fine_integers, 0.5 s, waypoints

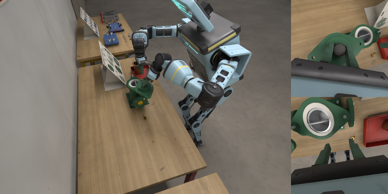R 512 -67 1006, 0 -1 -100, 6 -100 1, 51. L 542 137 1054, 50 -25 -83, -46 -89 0, 31. Base. Camera 723 922 1703, -17 -70 -69, -96 27 -5
51184,-6654,100638,31302,894,44,5135,54196,13664,105394,27996,-6827,8610,3121,0,0,0

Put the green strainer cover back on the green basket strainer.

46736,-10537,92218,30118,-8513,78,4415,56146,3651,106236,27977,-6843,8743,33,4,6,0
